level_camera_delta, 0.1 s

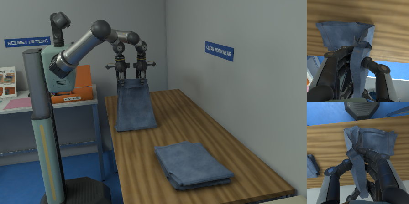R -220 453 1754, 1 100 3, -20 -3 98, 11, tips 0 -13 143, 23 9 145, 0 16 147, -23 11 146. L -97 460 1790, -4 100 4, 20 5 -98, 11, tips 0 10 142, 23 -12 145, 0 -18 147, -23 -13 145. Base. Camera 1558, -1 32 95, 100 5 0

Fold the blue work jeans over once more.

R500502488495498499489t500516492i500493497m500487495r500491496 L500500488495499499489t500485492i500508497m500513496r500507498 B500500500
